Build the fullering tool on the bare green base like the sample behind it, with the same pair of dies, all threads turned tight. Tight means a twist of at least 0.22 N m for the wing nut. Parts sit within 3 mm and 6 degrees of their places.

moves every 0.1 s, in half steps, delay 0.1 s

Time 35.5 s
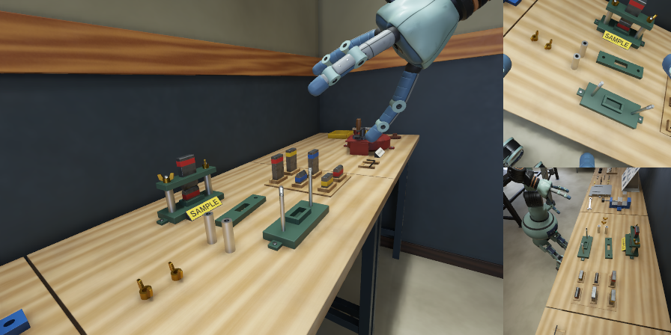C516 R532502345431563535557519580142t500418647i571541647m429541647e553437244

hold
B501498502
B504494507
B508488514
B511482520
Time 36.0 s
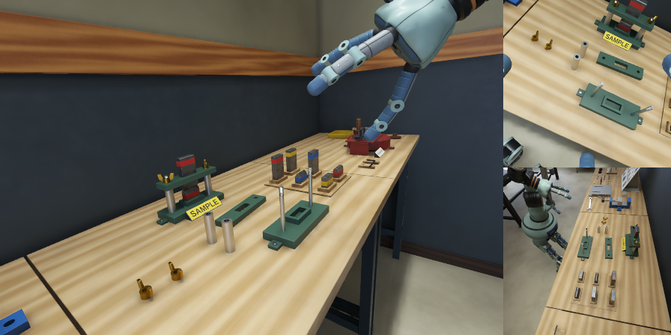C516 R532502346430563534556519581142t500418647i571541647m429541647e553437245

B515477526
B518472531
B520469535
B521467537
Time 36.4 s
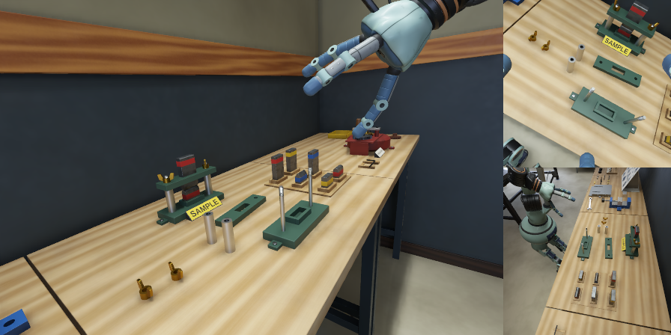C516 R531502356427563527548519586142t500418647i571541647m429541647e562437258

B522466538
B522466539
B522467538
B521469535
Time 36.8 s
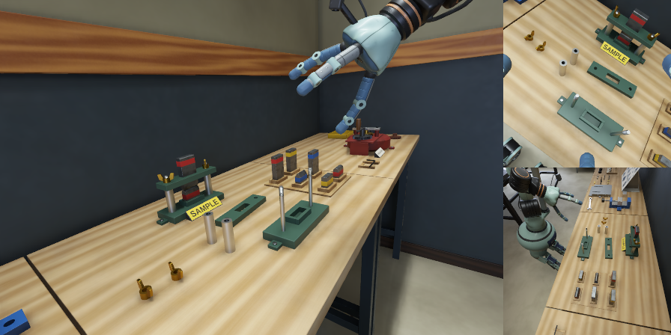C516 R528502367425563519539519590142t500418647i571541647m429541647e569437270

B518472531
B515477526
B512482521
B508487515
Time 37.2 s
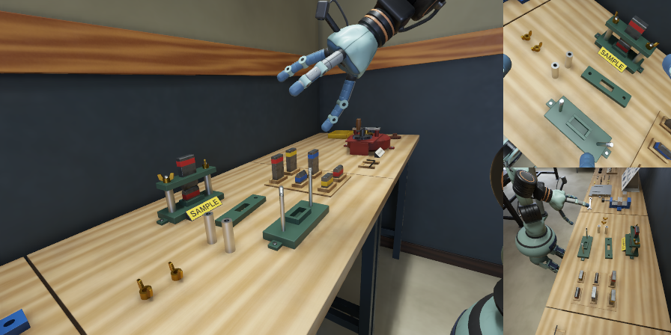C516 R525502376423563512530519593142t500418647i571541647m429541647e574437285

B504493508
hold
hold
hold
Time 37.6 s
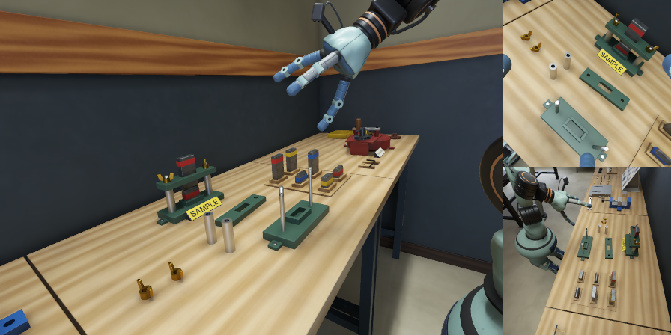C516 R524502378423563511528519594142t500418647i571541647m429541647e576437289

hold
hold
hold
hold
R510514510504500492500t500511500i491495500m509495500
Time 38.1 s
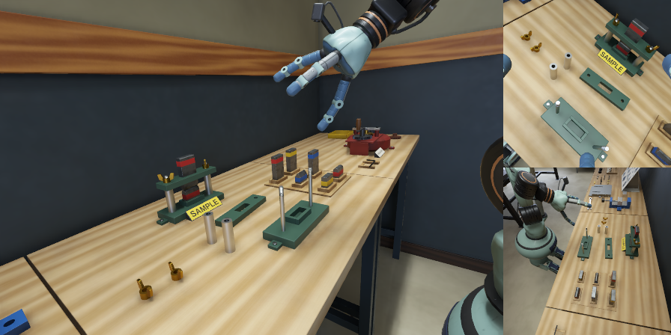C516 R524502378423563511528519594142t500418647i571541647m429541647e576437289

R524530522508500482500t500512500i490494500m510494500
R540546534512498474500t500511499i491495499m509495499
R552558544516496464500t500507499i491495499m509495499
R564562553520492458500t500506500i490495500m510495500
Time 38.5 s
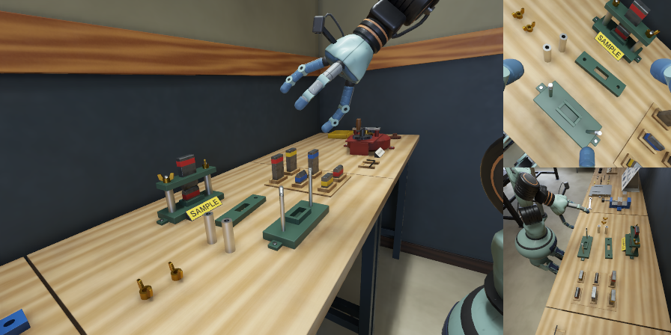C516 R529509382431571514529510595124t500430647i561535647m439535647e575436292

R572562559522490454500t500505500i489494500m511494500
R577558565524486450500t500506500i489494500m511494500
R579550569526482450500t500507500i490494500m510494500
R579544575526476450500t500508500i490494500m510494500
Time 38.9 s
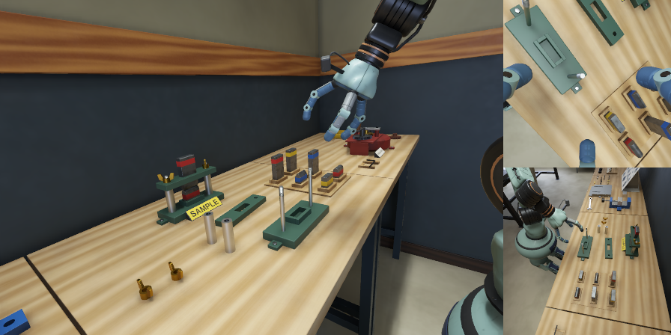C516 R545522395456587522521486597100t500438646i548528647m452528647e574435302

R577538579526472448500t500508500i490494500m510494500
R573532585526468448500t500509500i490494500m510494500
R567526591524462448500t500509500i490494500m510494500
R561524598522458448500t500511500i490494500m510494500
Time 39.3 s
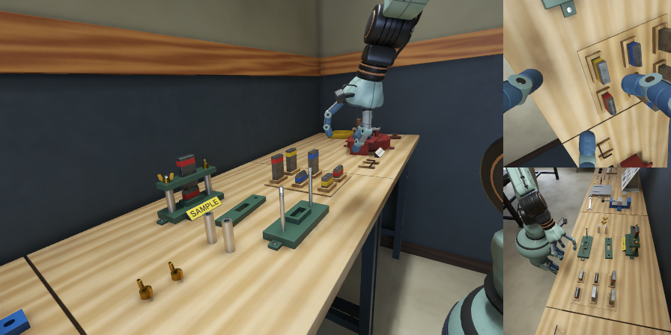C516 R563531412484593533491465593075t500448647i537521647m463521647e573434314

R553522604518454450500t500512500i496497500m504497500
R543526606512450452500t500512500i496498500m504498500
R535532608506450456500t500505500i499499500m501499500
R525544608496454462500t500506499i489493497m511493497
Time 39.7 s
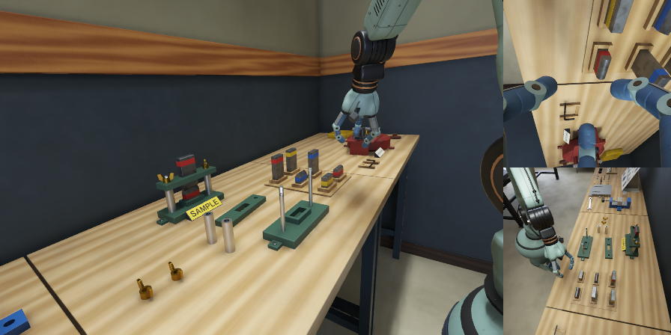C516 R575536435505590543448466578053t500462647i529516647m471516647e572437333

R517554600484458468500t500505500i499499500m501499500
R503562576470470482500t500508498i492496497m508496497
R488564548458484496500t500502500i504503501m496503501
R470552518456496508500
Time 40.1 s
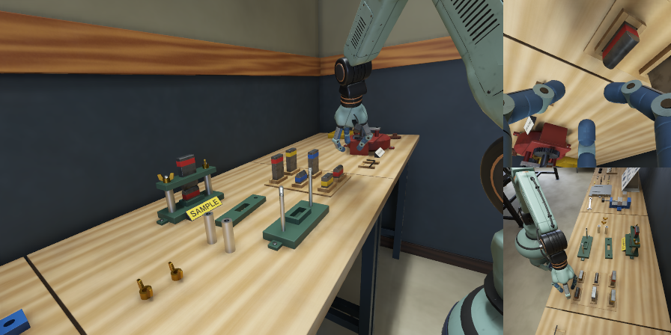C516 R579548455513593533421489560040t500469646i523513645m477513645e571447359

R458536498460502516500t500498501
R460518490470502518500
R468508490480500514500
R482504494490500508500
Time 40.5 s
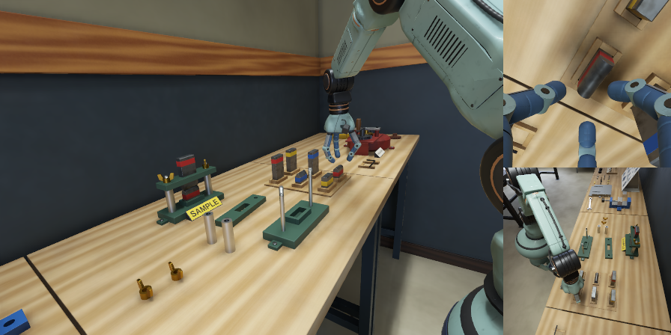C516 R571556455503600503421500561045t500469646i526515646m474515646e571459375

hold
hold
hold
R502526500500502500500
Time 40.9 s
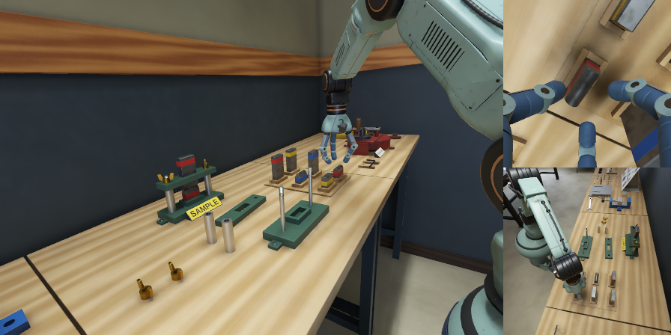C516 R569557455500600500421500561046t500469646i527515646m473515646e571459376

R502550500500504502500t500505500i496497500m504497500
R500550500t500511500i490494500m510494500
R500538500t500511500i490494500m510494500
R500520500t500503500i498499500m502499500
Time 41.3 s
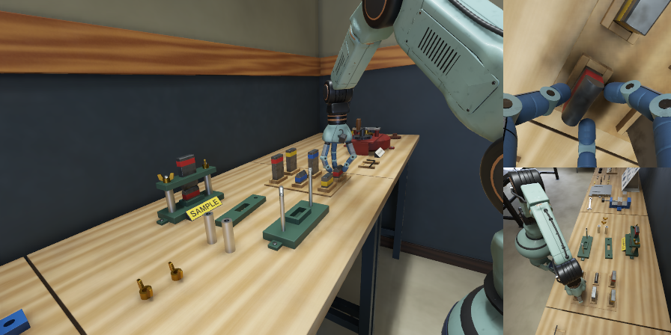C516 R569566455499600500422500562032t500476646i521512647m479512647e571462378

R500506500t500506497i492496496m508496496
Rt500516492i481489488m519489488
Rt500525486i471483479m529483479
R500500500t500525486i478484483m522484483
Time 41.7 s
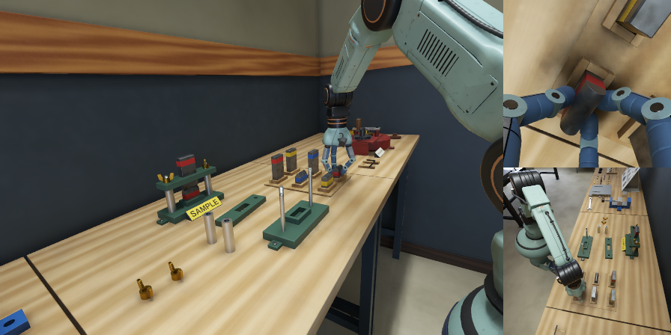C516 R569567455499600500422500562012t500479646i506509640m494509640e571463379

Rt500528484i486484489m514484489
Rt500526486i482484486m518484486
Ri482484485m518484485
R500496500m518484484
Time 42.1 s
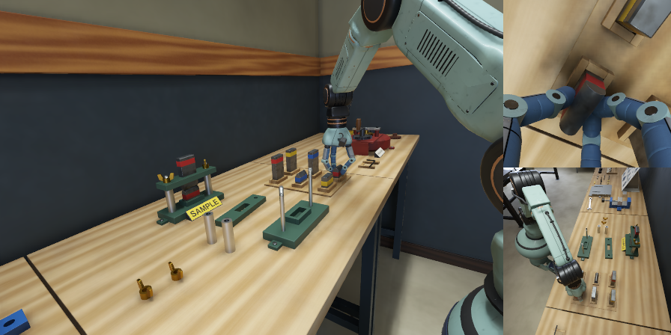C516 R569567455499600500422499562011t500480645i505509641m494509641e571463379

R500480498
R496458494t500525486i483485485m517485485
R482442474t500525487
R466434452i484485486m516485486
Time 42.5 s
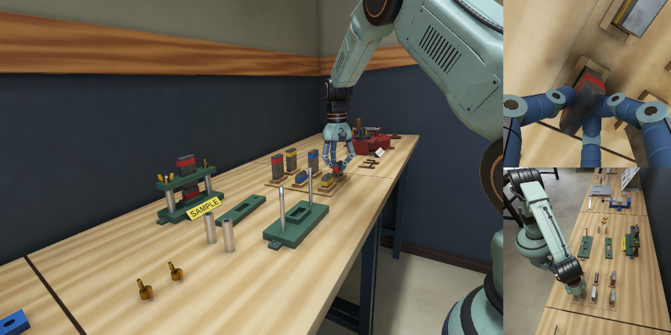C516 R568560452499600500422499562011t500480646i505509641m494509641e570459375

R455430436
R451428428t500524487
R449432424i485485487m516486487
R445434420i485486487m515486487
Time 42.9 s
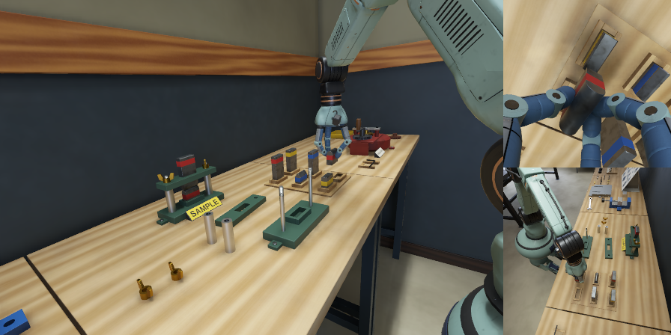C516 R557545437499600501422499562011t500480646i505509641m494509641e567447358

R443438418
R443442418t500523488
R441448414i486486488m515486488
R439454412
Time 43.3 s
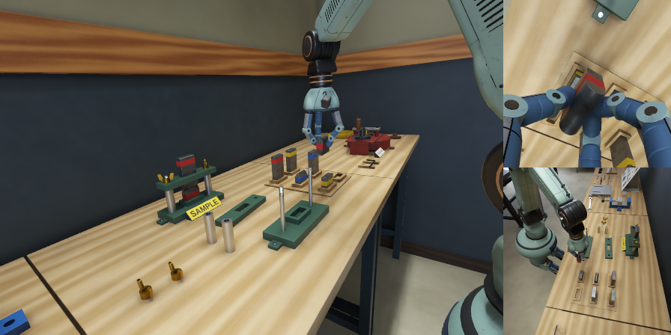C516 R544533419499600501422499562011t500480646i505509641m494509641e567440341

R439466410
R437480408m514486488
R437502408498500500500
R439528412
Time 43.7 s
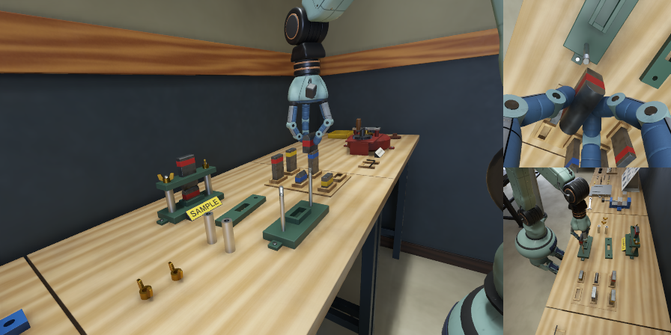C516 R532529401500600501422499562011t500480646i505509641m494509641e569437330

R451560428
R464584446t500522488
R478594466
R488588482500500500500
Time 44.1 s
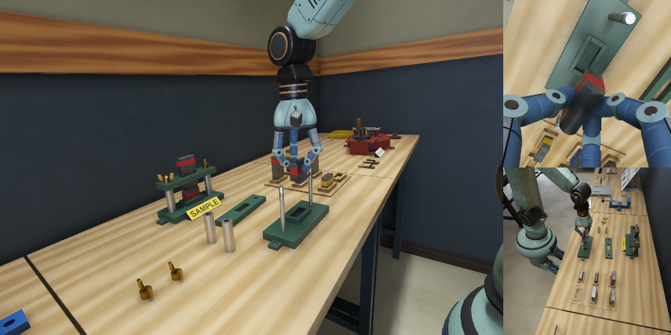C516 R522546387500600500422500562011t500480646i505509641m494509641e567437329

R496564494
R500540498t500523488
R500520498
R500512498
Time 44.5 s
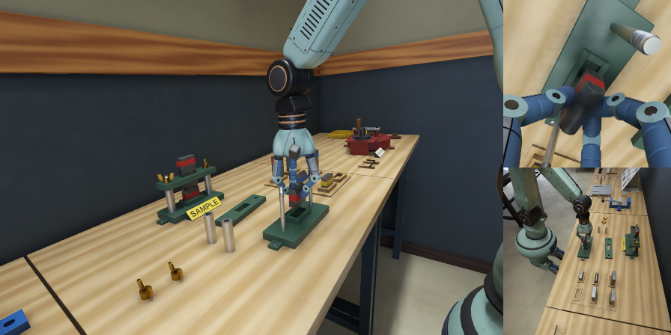C516 R521556386500600500422500562011t500480646i505509641m494509641e564438333

hold
hold
hold
R500498500
R500502500498500498500
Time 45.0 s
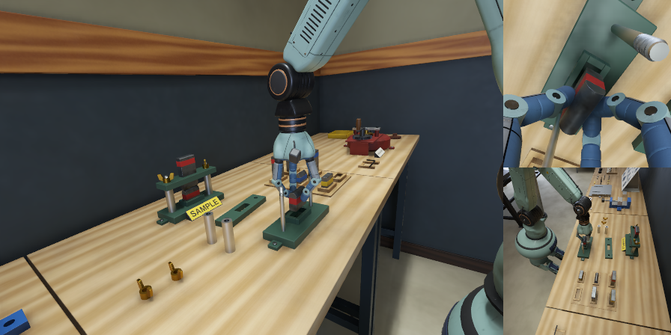C516 R521557386500600500422500562011t500480646i505509641m494509641e563439334

R500508502t500522488
R500510502498500498500
R500508500498500498500
R500508500498500498500
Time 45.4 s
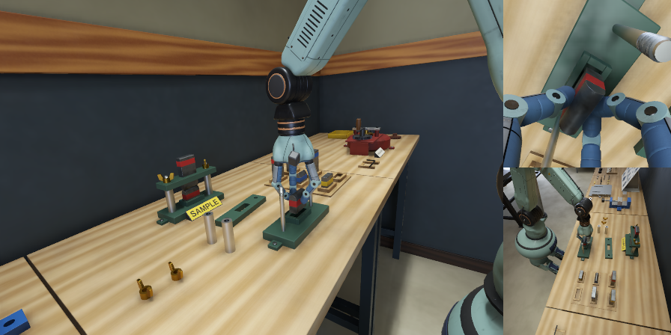C516 R521559386501600499422502562011t500480646i505509641m494509641e562440336

R500508500t500523488
R500510500
R500510500
R500508500
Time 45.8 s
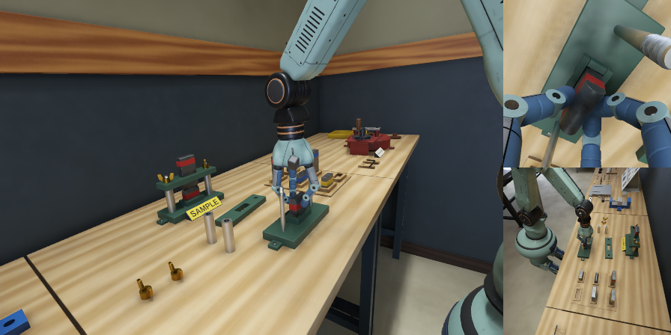C516 R521562386502600498422503562011t500480646i505509641m494509641e560440337

R500508500
R500510500
R500508500
R500504498
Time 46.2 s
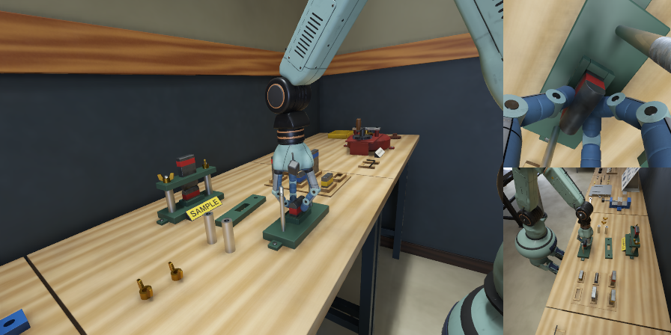C516 R521564386502600498422503562011t500480646i505509641m494509641e559441339

hold
R500500500
hold
R500502500t500517492i489490492m511490492
Rt500506498i496496498m504496498
R500500500t500499500i501500500m499500500
